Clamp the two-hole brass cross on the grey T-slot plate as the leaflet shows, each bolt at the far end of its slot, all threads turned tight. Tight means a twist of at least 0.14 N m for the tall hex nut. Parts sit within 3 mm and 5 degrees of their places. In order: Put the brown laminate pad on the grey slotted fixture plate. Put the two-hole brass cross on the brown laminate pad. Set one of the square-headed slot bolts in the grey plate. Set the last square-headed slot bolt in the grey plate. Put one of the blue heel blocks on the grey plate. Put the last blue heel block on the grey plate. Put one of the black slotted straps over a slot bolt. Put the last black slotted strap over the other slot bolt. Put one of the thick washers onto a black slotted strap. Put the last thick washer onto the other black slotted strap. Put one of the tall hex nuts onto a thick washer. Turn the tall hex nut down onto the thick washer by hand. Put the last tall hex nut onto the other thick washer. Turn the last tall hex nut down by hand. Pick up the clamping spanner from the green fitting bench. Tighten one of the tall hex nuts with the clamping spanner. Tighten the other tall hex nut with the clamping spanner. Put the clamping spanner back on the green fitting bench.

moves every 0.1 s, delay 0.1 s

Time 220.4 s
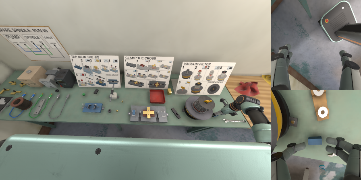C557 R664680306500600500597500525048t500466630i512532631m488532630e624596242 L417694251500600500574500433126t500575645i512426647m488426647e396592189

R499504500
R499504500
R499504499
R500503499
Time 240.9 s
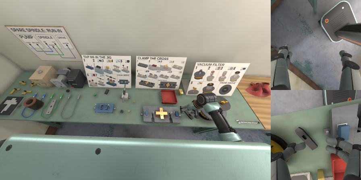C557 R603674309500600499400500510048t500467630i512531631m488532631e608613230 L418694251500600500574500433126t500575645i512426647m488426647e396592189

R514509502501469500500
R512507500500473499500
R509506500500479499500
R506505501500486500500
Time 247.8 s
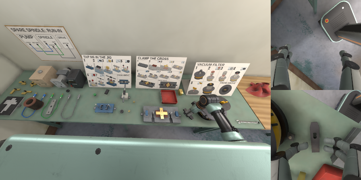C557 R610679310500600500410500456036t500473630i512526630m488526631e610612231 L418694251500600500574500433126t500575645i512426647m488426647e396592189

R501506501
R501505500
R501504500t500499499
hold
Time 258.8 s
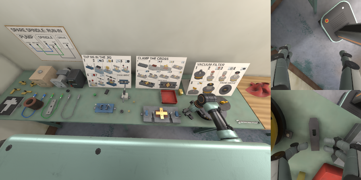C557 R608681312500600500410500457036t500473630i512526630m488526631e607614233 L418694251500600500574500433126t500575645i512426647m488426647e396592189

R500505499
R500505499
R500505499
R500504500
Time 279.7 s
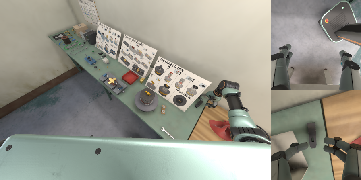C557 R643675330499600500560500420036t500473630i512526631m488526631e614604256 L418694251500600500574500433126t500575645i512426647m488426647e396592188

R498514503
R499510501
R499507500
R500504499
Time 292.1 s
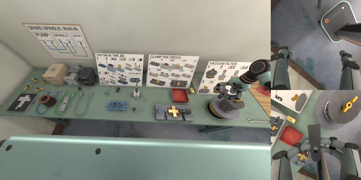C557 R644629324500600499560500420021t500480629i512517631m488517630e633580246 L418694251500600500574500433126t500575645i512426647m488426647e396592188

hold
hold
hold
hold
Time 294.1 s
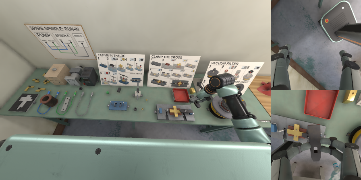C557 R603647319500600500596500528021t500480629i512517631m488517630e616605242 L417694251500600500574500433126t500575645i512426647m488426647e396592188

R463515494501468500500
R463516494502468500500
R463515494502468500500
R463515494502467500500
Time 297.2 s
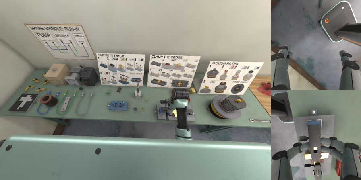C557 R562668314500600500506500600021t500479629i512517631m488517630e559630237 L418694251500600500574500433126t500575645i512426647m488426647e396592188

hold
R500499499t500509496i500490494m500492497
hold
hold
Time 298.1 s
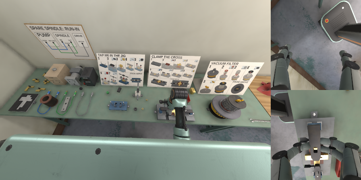C557 R561668314500600500506500600021t500479630i512517630m488517630e558630237 L418694251500600500574500433126t500575645i512426647m488426647e396592188

R501504499
R500504499
R500504499
R500504499
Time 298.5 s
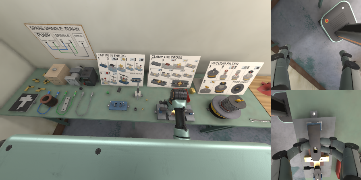C557 R561670314500600500506500600021t500479630i512517630m488517630e558630236 L418694251500600500574500433126t500575645i512426647m488426647e396592188

R501504500
R501504500
R501504499
R500504499
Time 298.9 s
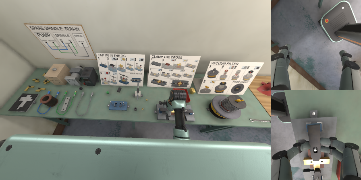C557 R561673314500600500506500600021t500479630i512517630m488517630e558630236 L418694251500600500574500433126t500575645i512426647m488426647e396592188

R500504500
R500503500
R501502499
R501502499
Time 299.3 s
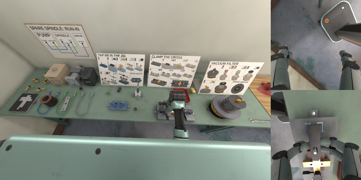C557 R561675314500600500506500600021t500479630i512517630m488517630e558630236 L418694251500600500574500433126t500575645i512426647m488426647e396592188

R500502499
R500502500
hold
R500499500
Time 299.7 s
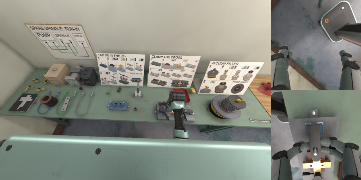C557 R561676314500600500506500600021t500479629i512517630m488517630e558630236 L418694251500600500574500433126t500575645i512426647m488426647e396592189

hold
R501499500
hold
hold
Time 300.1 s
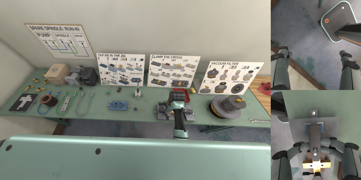C557 R561676314500600500506500600021t500479629i512517630m488517630e558630235 L418694251500600500574500433126t500575645i512426647m488426647e396592188

hold
R500500499t500507497i500494497m500495498
Rt500502500i500498500m500499500
Rt500499500i500501500m500501500
Rt500497500i500502500m500502500
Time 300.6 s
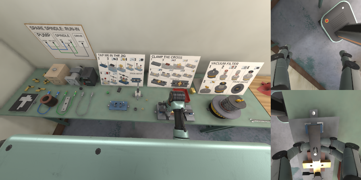C557 R561676314500600500506500600021t500479630i512517630m488518631e558630235 L418694251500600500574500433126t500575645i512426647m488426647e396592189

Rt500496500i500503499m500503500
Rt500495500i500506500m500506500
Ri500506500m500506500
Rt500498500
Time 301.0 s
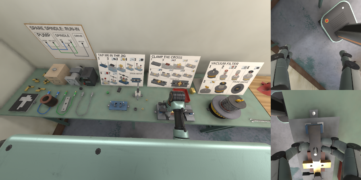C557 R561676314500600500506500600029t500475630i512521630m488521631e558630235 L418694251500600500574500433126t500575645i512426647m488426647e396592188

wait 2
Rt500501500
hold
R501498500
R501495500
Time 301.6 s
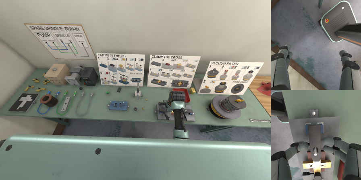C557 R561676314500600500506500600035t500473630i512525631m488525631e558630235 L418694251500600500574500433126t500575645i512426647m488426647e396592188

R501490500
R500486499
R500484499
R500487500
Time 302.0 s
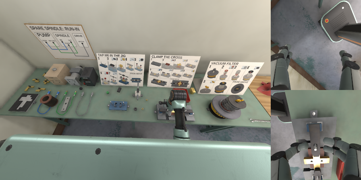C557 R561671314500600500506500600035t500474630i512525631m488525631e558630236 L418694251500600500574500433126t500575645i512426647m488426647e396592188

R501490500
hold
hold
hold
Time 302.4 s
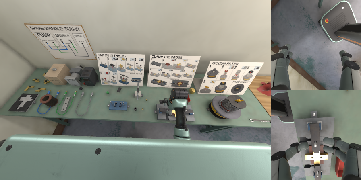C557 R561668314500600500506500600035t500474630i512525631m488525631e558630237 L418694251500600500574500433126t500575645i512426647m488426647e396592188

Rt500499501i500501501m500501501
Rt500492508i500508508m500508508
Rt500478515i500524515m500524515
Rt500463515i500536515m500536515
Rt500465508i500537507m500537507
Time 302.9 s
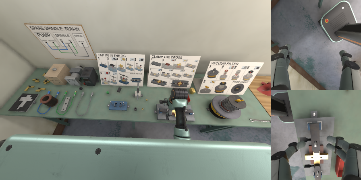C557 R561668314500600500506500600067t500458642i512542643m488542643e558630237 L418694251500600500574500433126t500575645i512426647m488426647e396592188

Ri500524501
Rt500487498i500512499m500511499
Rm500504499
Ri500501500
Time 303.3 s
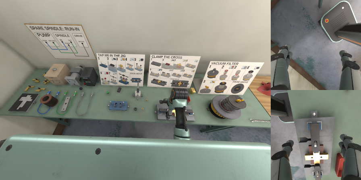C557 R561668314500600500506500600126t500427646i512574647m488573647e558630237 L418694251500600500574500433126t500575645i512426647m488426647e396592189

R502498500t500507500i500494500m500494500
R507493501500498499500t500512500i500487500m500488500
R514487504501496499500t500511500m500489500
R523480506504493500500t500508499i500490499m500490499
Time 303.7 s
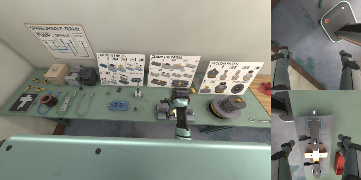C557 R563666314501600500503500600113t500435646i512564647m488565647e559630238 L418694251500600500574500433126t500575645i512426647m488426647e396592189

R531473507507491501500t500507500i500489500m500489500
R537468508507489501500t500506500i500489500m500489500
R541464510506487500500t500506500i500488500m500488500
R544461512504487500500t500506500i500489500m500489500
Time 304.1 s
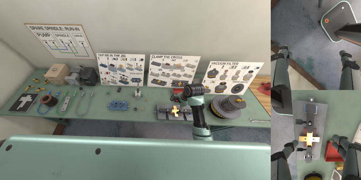C557 R577653318500600510488490599091t500443646i512552647m488552647e582627239 L418694251500600500574500433126t500575645i512426647m488426647e396592189

R544460512501487500500t500507500i500488500m500488500
R543460512500487499500t500508500i500488500m500488500
R540463512499488499500t500509500i500488500m500488500
R535466510499489499500t500509500i500488500m500488500
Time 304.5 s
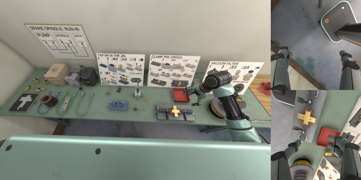C557 R596636323499599512469489594068t500452646i512537647m488537647e614608244 L417694251500600500574500433126t500575645i512426647m488426647e396592188

R527474507500491499500t500509500i500488500m500488500
R519482504500494499500t500510500i500489500m500489500
R511488503500497500500t500512500i500494500m500494500
R504495501t500512500i500496500m500497500
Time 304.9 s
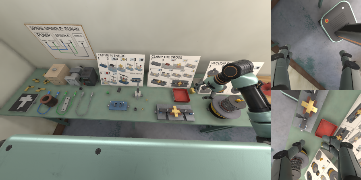C557 R607626326499599511458490590043t500464646i512524647m488524647e626593247 L417694251500600500574500433126t500575645i512426647m488426647e396592188

R501498500t500509500i500499500
Rt500504499i500495499m500495499
Rt500504500i500499500m500499500
Rt500506498i500497499m500496499
Rt500511497i500494498m500494498
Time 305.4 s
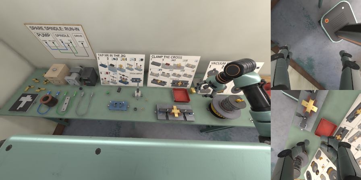C557 R608625327498599511458490590029t500474646i512520646m488520646e627591247 L418694251500600500574500433126t500575645i512426647m488426647e396592188

Rt500501500i500502500m500502500
hold
R499500499
hold
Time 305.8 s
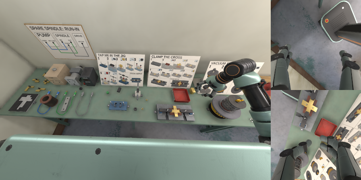C557 R608625327498599511458490590023t500479645i512520646m488520646e627591247 L418694251500600500574500433126t500575645i512426647m488426647e396592188

R499499499
hold
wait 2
B500496500
B501487500
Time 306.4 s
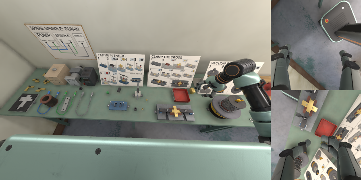C557 R607626327498599511458490590027t500478645i512521646m488521646e626592247 L418694251500600500574500433126t500575645i512426647m488426647e396592188

B502474499
B504462498
B505451498
B505443498
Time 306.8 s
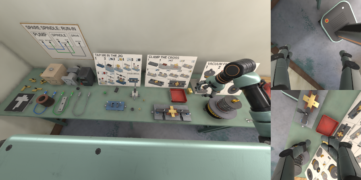C557 R609625327499599511458490590027t500478645i512521646m488521646e629591247 L419694251501600500574499433126t500575645i512426647m488426647e399592189

B505439498
B505439498
B505441499
B504446499
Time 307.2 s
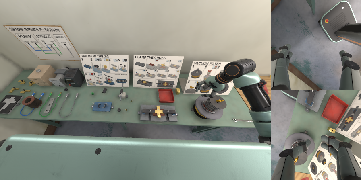C557 R607626327498599511458490590027t500478645i512521646m488521646e626592247 L417694251500600500574500433126t500575645i512426647m488426647e395592188

B504452498
B503461498
B503472499
B502485500
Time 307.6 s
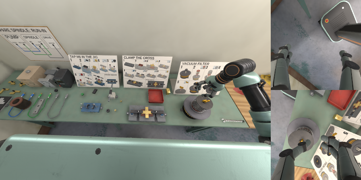C557 R607626327498599511458489590027t500478645i512521646m488521646e625592247 L417694251500600500574500433126t500575645i512426647m488426647e395592188

hold
hold
hold
hold
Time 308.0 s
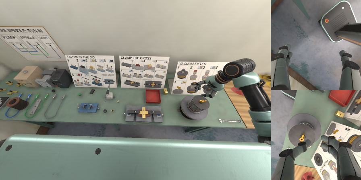C557 R607625327498599511458490590027t500478645i512521646m488521646e626592247 L417694251500600500574500433126t500575645i512426647m488426647e395591189

hold
hold
hold
hold
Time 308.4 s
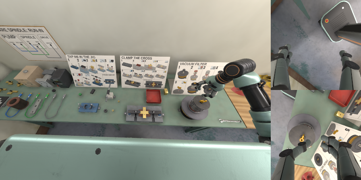C557 R607626327498599511458490590027t500478645i512521646m488521646e626592247 L417694251500600500574500433126t500575645i512426647m488426647e396592188

hold
hold
R507500499498500500500
R517501500495500499500
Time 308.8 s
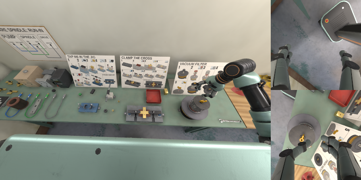C557 R608625327498599511458490590027t500478645i512521646m488521646e627592247 L418694251500600500574500433126t500575645i512426647m488426647e396592188

R528503500493500499500
R536506500493500499500
R544514500495500499500
R548523499
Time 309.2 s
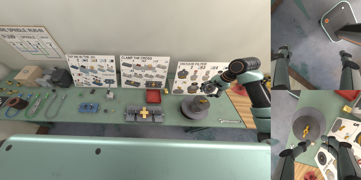C557 R619627326499600501458498591027t500478645i512521646m488522646e626591250 L418694251500600500574500433126t500575645i512426647m488426647e396592188

R546533498500499499500
R539541498
R532549499
R526551500
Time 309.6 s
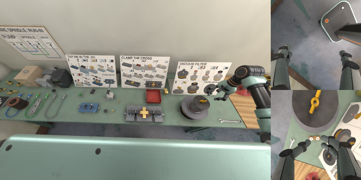C557 R639642326499600499457500590027t500478645i512521646m488522646e626591249 L417694251500600500574500433126t500575645i512426647m488426647e396592189

R523550500
R521547500
R516538500
R513531499
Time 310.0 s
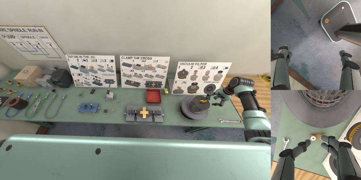C557 R650663326499600499457500590027t500478645i512521646m488522646e620598253 L417694251500600500574500433126t500575645i512426647m488426647e396592188

R508521500
R504513500
R502509499
R500508500
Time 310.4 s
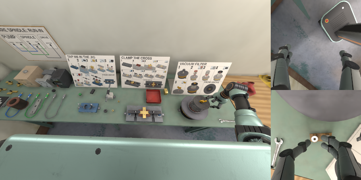C557 R654674326500600500457500590027t500478645i512521646m488522646e617601258 L417694251500600500574500433126t500575645i512426647m488426647e396592188

hold
R499501499
hold
hold
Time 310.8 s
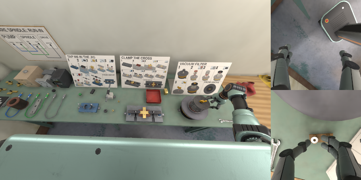C557 R654677326500600500457500590027t500478645i512521646m488522646e616601259 L417694251500600500574500433126t500575645i512426647m488426647e396592188

hold
hold
hold
R500498499
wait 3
